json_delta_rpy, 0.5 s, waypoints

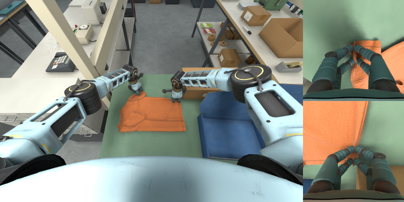R 517 -169 19, 1 -10 -99, 100 0 1, 0, tips 18 -3 131, 19 11 131, -19 8 133, -19 -8 133. L 587 106 19, 8 -7 -99, -62 -79 0, 0, tips 19 8 132, 19 -7 133, -19 -3 131, -19 13 132. Base. Head 0 60. Camera 121 0 695, 50 0 -87, 0 -100 0

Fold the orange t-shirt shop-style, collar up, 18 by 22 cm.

{"right": {"position": {"x": -2.3, "y": 0.3, "z": -1.8}, "rotation": {"roll": 0.0, "pitch": 0.6, "yaw": 0.0}, "thumb": {"thumb_x": 0.1, "thumb_y": 24.7, "thumb_z": -15.8}, "index": {"index_x": 0.0, "index_y": -35.4, "index_z": -22.9}, "middle": {"middle_x": 0.0, "middle_y": -38.9, "middle_z": -28.9}, "ring": {"ring_x": 0.0, "ring_y": 38.9, "ring_z": -29.0}}, "left": {"position": {"x": -1.2, "y": -2.4, "z": -2.5}, "rotation": {"roll": 0.0, "pitch": -0.1, "yaw": 0.0}, "thumb": {"thumb_x": 0.0, "thumb_y": -27.7, "thumb_z": -16.8}, "index": {"index_x": 0.0, "index_y": 38.6, "index_z": -28.8}, "middle": {"middle_x": 0.0, "middle_y": 33.5, "middle_z": -25.8}, "ring": {"ring_x": 0.0, "ring_y": -37.6, "ring_z": -24.9}}, "base": {"forward": 0.1, "left": 0.0, "turn_left": 0.0}, "head": {"pan": -0.1, "tilt": 0.0}}
